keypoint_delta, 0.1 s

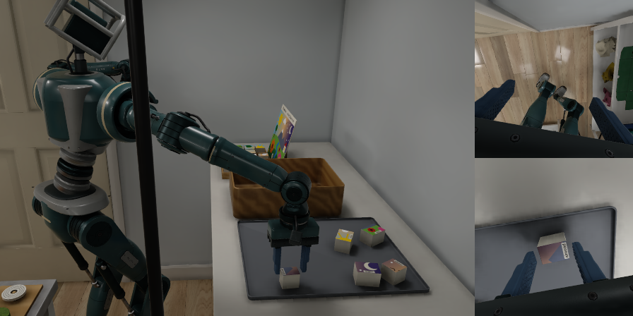R 133 573 780, 0 100 -1, -99 -1 -14, 54. L -471 439 1702, 0 100 -1, 96 0 -27, 110. Base. Camera 630, 0 35 94, 100 -1 0

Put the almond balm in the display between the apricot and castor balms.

R500513500495500499505500501 L500500500 B500500500
